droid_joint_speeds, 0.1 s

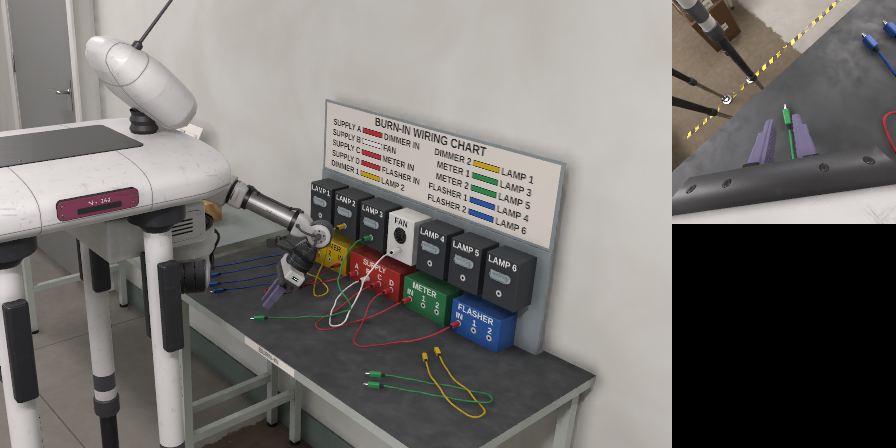R joints -64 106 106 119 -109 -102 161, 549 126 55, -50 30 -81, 52 86 0, 24. Torso joints 594. Camera -460 -1277 922, 62 70 -35, 76 -65 4

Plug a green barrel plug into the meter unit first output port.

[-0.06, -0.12, 0.17, 0.08, 0.25, 0.07, 0.00, 0.78, 0.000]
